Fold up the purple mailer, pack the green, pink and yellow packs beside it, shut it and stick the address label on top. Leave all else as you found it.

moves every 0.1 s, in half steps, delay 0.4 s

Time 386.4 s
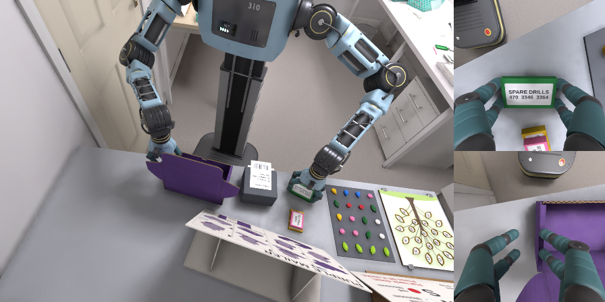C554 R462682362501600500597499474032t519476631i519524631m481524631r481476631e433628433 L592697347500600500587500451079t518547631i519451632m481451631r481547631e634605398

R491448503494456500500i500496499m500496499 L422400502500494500500
R489452501494452500500 L399422499500494500500
R487454500494452500500i500499500 L387444500500492500500e452544453
R484456497494452500500t500504499i500494499m500494499r500506499 L376470500502490501500
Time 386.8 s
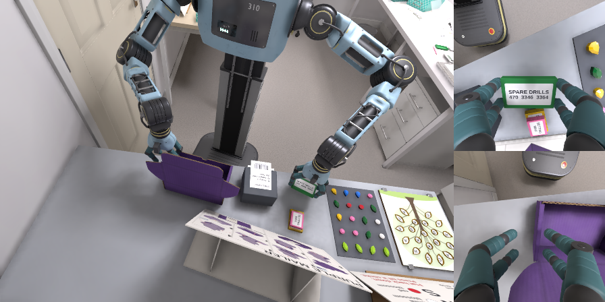C554 R462674362500600498599500484040t519474631i519530632m481530632r481474631e431627433 L589684347500600500588500453079t518547631i519451632m481451631r481547631e636599399

R483456495496452499500t500502500i500497500m500498500r500502500 L370486500500488500500
R480456491498452499500t500503500i500495499m500495499r500505499 L363498501500486500500
R478458489498452499500t500499500i500500501m500500501r500499500 L361502500500486500500
R477458486498452499500t500503499i500495499m500495499r500505499 L361502502500486500500
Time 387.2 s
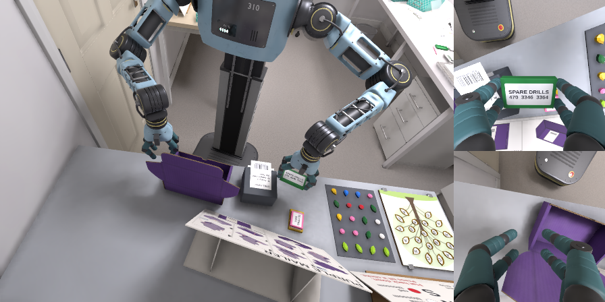C554 R461666362501600494599500512037t519474631i519527631m481526631r481474631e427623433 L572671346500600500590500457079t518547631i519451632m481451631r481547631e632602395

R477458486498450499500t500500501i500500501m500500501r500499500 L364502505499488502500
R477458486498450499500t500504500i500495499m500495499r500505500 L364504511497490501500
R478460484498452499500t500499501i500501500m500501500r500499501 L366506518497492501500
R482466477497452497500t500501500 L367508523497492501500
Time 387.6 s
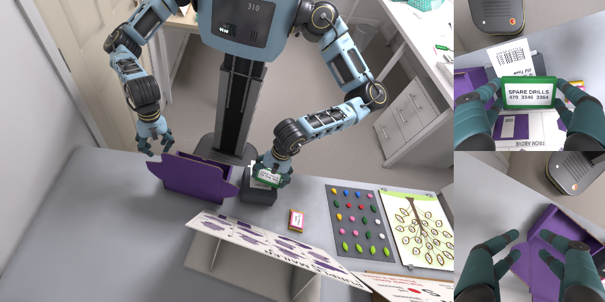C554 R457658360503600493592500540031t519476631i519523631m481523631r481477630e424619432 L549671346501600501593500464079t518547631i519451632m481451631r481547631e618613385

R485470468495454494500t500499500 L368508527
R489478461492456493500 L367508529499494502500
R492484458492462491500 L371512528
R495490463492468493500 L385526526497496501500
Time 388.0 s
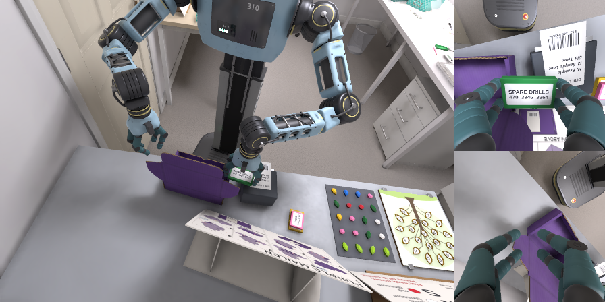C554 R453651357506600493576500565026t519478631i519521631m481520631r481480631e422614430 L526672347501600501595500470079t518547631i519451632m481451631r481547631e598620379

R498494472494476494500 L407546523
R500496485 L438576516497498501500
L465598510
L486598504
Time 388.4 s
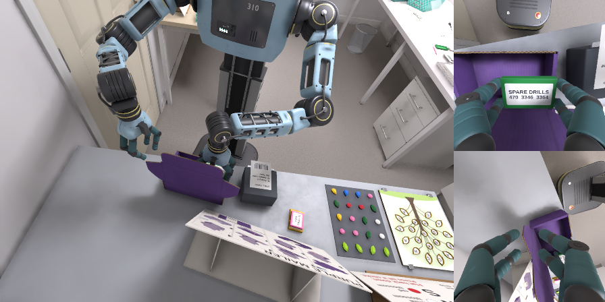C554 R452648350512599492557499582028t519478631i519522631m481522631r481478631e423610427 L503674351501600501596499473079t518547631i519451632m481451631r481547631e578623377

R502498501 L497580501
L502554501
L504534501
L504518501
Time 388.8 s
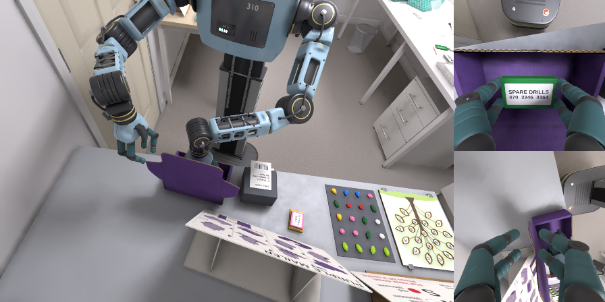C554 R451648347515598491550500586028t519478631i519522631m481522631r481478631e424609425 L492687354501600501597499474079t518547631i519451632m481451631r481547631e564624380

hold
hold
hold
hold
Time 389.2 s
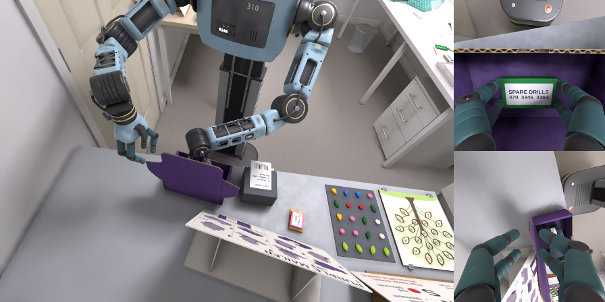C554 R451647347515598491551500586028t519478631i519522631m481522631r481478631e424609425 L492696354501600500597499474079t518547631i519451632m481451631r481547631e561627383

hold
R501500504
L506500502
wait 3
Lt500490500i500517500m500517500r500484500
